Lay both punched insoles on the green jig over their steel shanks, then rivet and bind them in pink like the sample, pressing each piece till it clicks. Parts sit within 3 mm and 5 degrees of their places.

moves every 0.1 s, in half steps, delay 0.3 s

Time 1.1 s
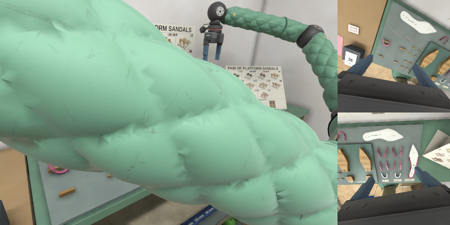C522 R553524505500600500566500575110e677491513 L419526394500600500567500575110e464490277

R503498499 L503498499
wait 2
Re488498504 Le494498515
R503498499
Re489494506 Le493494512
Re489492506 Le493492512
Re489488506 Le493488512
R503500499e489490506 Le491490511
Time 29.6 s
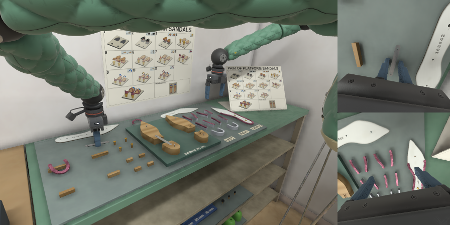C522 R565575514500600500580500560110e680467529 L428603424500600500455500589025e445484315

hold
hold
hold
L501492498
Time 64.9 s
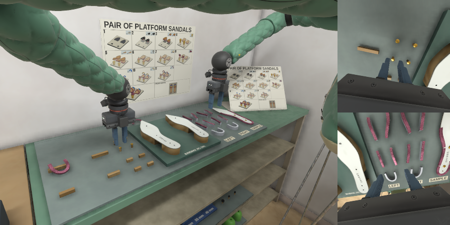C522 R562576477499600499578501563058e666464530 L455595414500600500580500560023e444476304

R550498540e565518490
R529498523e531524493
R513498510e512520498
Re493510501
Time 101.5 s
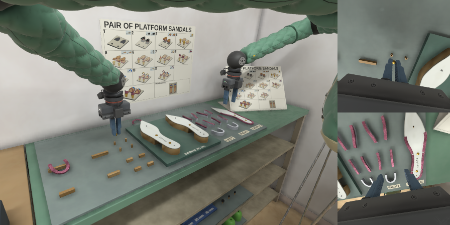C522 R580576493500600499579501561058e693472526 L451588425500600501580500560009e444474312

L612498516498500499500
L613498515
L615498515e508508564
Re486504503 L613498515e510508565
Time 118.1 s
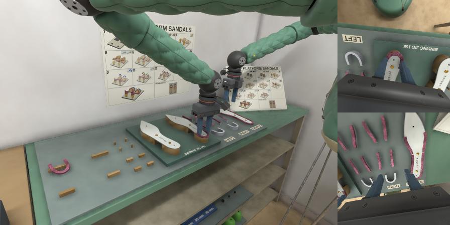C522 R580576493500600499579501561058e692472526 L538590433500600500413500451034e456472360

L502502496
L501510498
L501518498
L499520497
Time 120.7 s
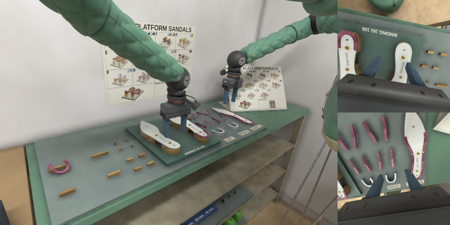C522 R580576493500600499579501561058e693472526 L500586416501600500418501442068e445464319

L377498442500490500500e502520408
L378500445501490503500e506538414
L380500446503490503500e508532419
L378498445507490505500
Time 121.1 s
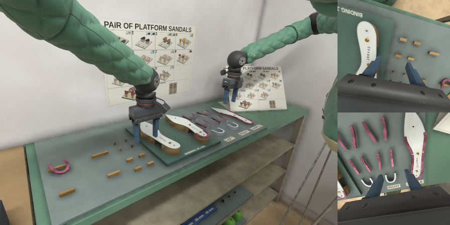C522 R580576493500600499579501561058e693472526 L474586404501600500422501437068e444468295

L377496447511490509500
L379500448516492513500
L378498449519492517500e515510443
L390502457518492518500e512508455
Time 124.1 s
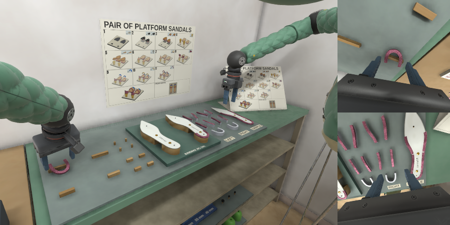C522 R580576493500600500579500561058e693472526 L413595381476593527432503426068e451479260

L500518500500498500500
L503522499
L503516499
L502506501
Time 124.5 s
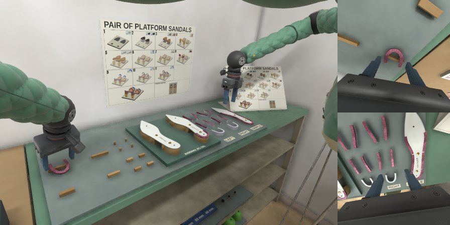C522 R580576493500600499579500561058e693472526 L412597382474593525434502425068e451480263

hold
hold
L503496499500500500481
hold
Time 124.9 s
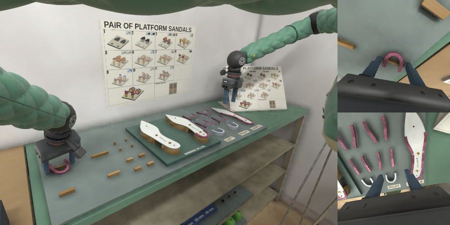C522 R580576493500600500579500561058e693472526 L412601382474593525435502424068e450481264

hold
hold
hold
hold
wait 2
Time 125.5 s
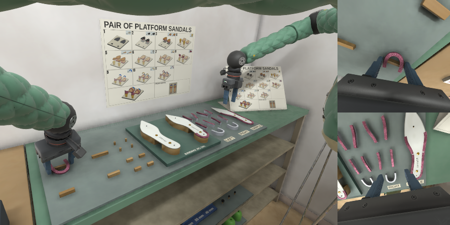C522 R580576493500600500579500561058e693472526 L412601382474594525435502424055e450481264

L503490499500500500491
L504476500
L513450501
L526428504498502499500
L551422513495502496500e496470505
L571426521493502495500e494466519
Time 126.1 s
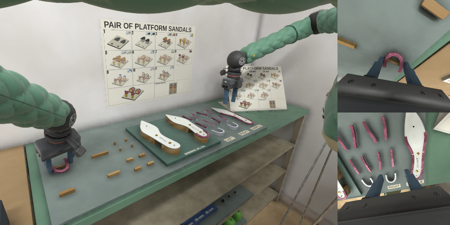C522 R580576493500600500579500561058e693472526 L413597383475594525435502424055e451480261

L592452528492502492500
L605476533491502490500
L610492533491504490500
L614498532491504490500e482498564
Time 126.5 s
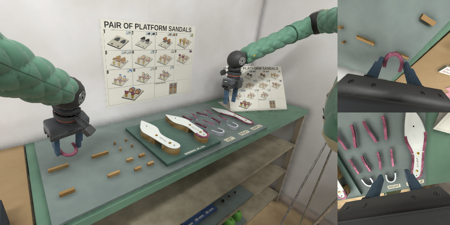C522 R580576493500600500579500561058e693472526 L425582386477595522434501425055e451473261

L612500532491502490500e482498570
L614498532490504492500e482502575
L614498532490504492500e483506577
L614498532491502490500e484504584
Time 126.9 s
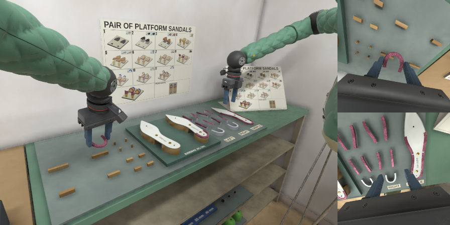C522 R580576493500600499579500561058e693472526 L445581392484597517433501426055e449473268

L612498532491502490500e485500587
L615498530491504490500
L611498531490504492500
L607500529492504492500
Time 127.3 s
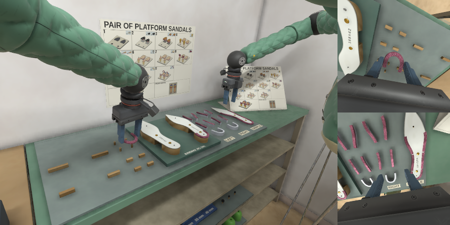C522 R580576493500600499579501561058e693472526 L473581400491599509431501428055e445473287

L593504526492502492500
L575512518494502493500e501516576
L551524513e501516559
L528534505499502497500
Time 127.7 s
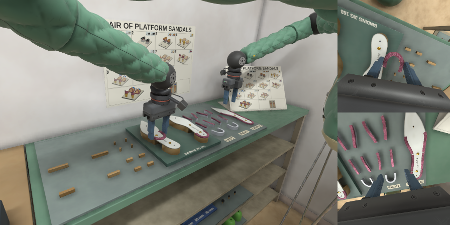C522 R580576493500600499579501561058e692472526 L496581407497600503429500430055e444475305

L511530500499500497500
L503520497
L501510498
hold
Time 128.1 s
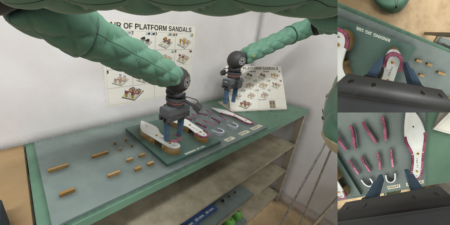C522 R580576493500600499579501561058e693473526 L506587410500600500428500430055e444479314

hold
hold
hold
hold
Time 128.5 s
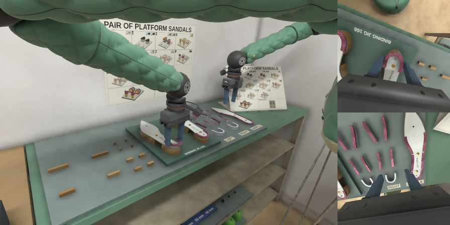C522 R580576493500600499579501561058e693473526 L506589410500600500428500430055e444480314

hold
L500498496
L498498495
L498498495
hold
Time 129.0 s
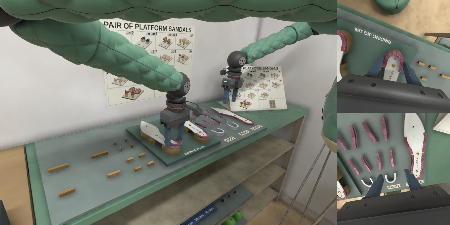C522 R580576493500600499579501561058e693473526 L506589410500600500428500430055e444480314

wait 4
L500500496
L500504496
L502508496
L502512496
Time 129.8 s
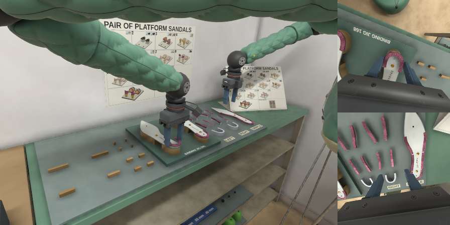C522 R580576493500600499579501561058e693473526 L506590409500600500428500430055e444480313

L501510498
L499504497
L499502497
hold
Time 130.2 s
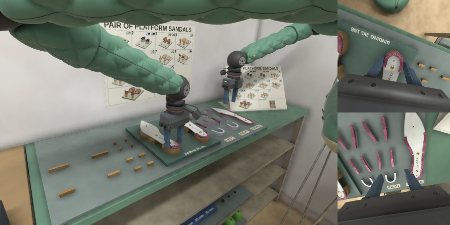C522 R580576493500600499579501561058e693473526 L506592409500600500428500430055e444481314

hold
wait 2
L500498500500498500510
L500498500500498500507
hold
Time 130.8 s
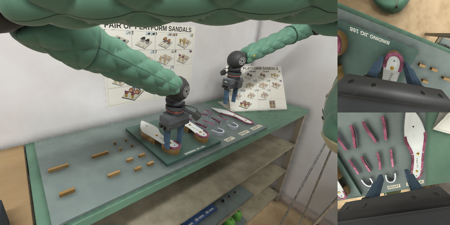C522 R580576493500600499579501561058e693473526 L506593409500600500428500430055e444482314

L500496496
L500492496
L502486496
L502484496500502500472
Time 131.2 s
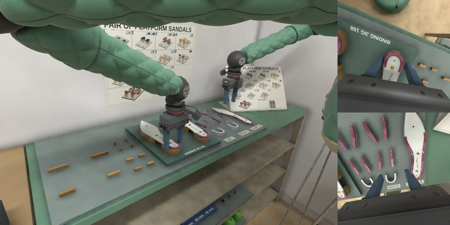C522 R580576493500600499579501561058e693473526 L506593410500600500429500429062e444482314

hold
L502494494
L508498492
L508498492
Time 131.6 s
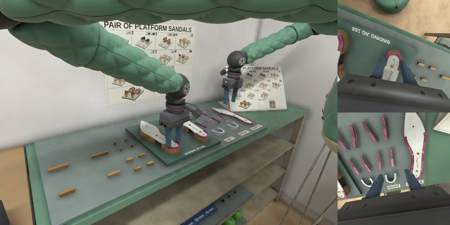C522 R580576493500600499579501561058e693473526 L506590409500600500428500430034e444480313

L505498493
L502500496
L502504496
L502510496
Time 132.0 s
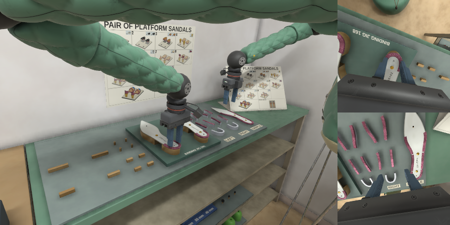C522 R580576493500600499579501561058e693473526 L507590408500600500429500430034e444481313

L499516497
L499520497
L499528497
L499530497
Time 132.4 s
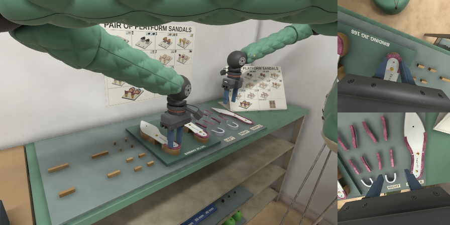C522 R580576493500600499579501561058e693473526 L507591408500600500428500430034e444482313

hold
hold
L499530497
hold
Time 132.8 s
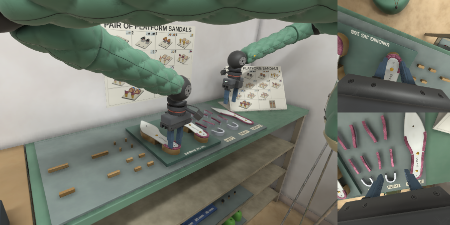C522 R581576493500600500579501561058e692473526 L507592408500600500428500430034e444482313

hold
R494496498500500500465 L499522497
R488496497 L499510497
R471496497503498499500 L499480497e499484502
R450496496503496499500 L497446497502496501500
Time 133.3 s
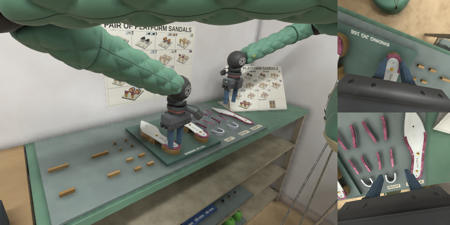C522 R580576493500600499579501561058e692473526 L507592408500600500428500430034e444482313

R424494495500492500500 L490422494502486501500
R408494492500490500500 L481426488500474500500
R393492492502490501500e372496510 L464448483500456500500
R386498494500490500500e372498505 L453474478500440500500
